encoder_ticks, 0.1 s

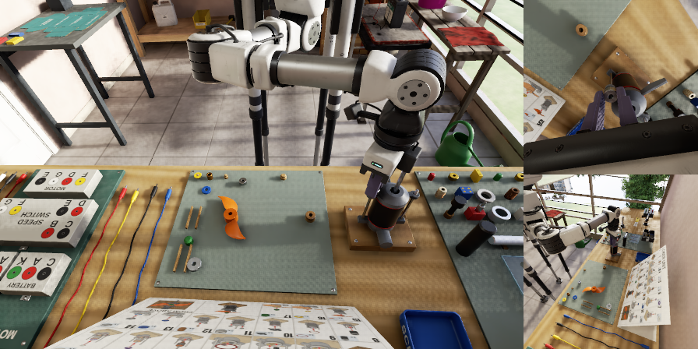R joints 35 100 -83 102 -79 95 13, 717 145 160, 0 0 -100, -82 57 0, 19. Torso joints 606. Base. Camera 1071 -28 582, -67 -9 -74, -7 100 -6
2444,3187,1101,3206,1151,3124,2192,19,606,0,0,2048

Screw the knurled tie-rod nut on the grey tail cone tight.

2446,3208,1083,3203,1168,3103,2487,10,606,0,0,2048
